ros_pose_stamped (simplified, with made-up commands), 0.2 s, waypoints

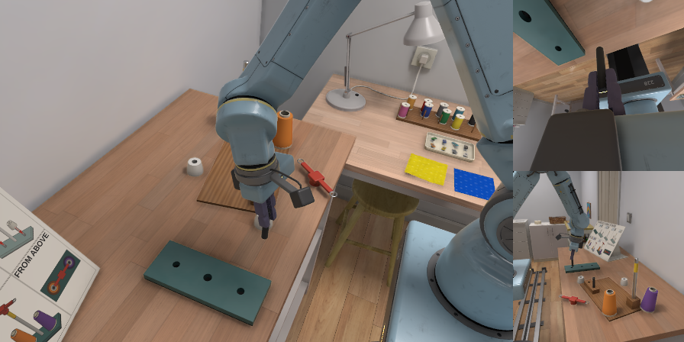R 417 60 117, -24 4 -97, -17 -99 0, 10. Camera 279 465 587, 28 -70 -65, -91 -41 6
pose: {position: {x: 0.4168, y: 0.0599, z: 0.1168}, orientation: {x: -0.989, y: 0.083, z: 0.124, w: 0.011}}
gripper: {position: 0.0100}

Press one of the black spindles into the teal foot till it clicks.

pose: {position: {x: 0.4163, y: 0.1065, z: 0.1028}, orientation: {x: -0.989, y: 0.083, z: 0.123, w: 0.012}}
gripper: {position: 0.0000}
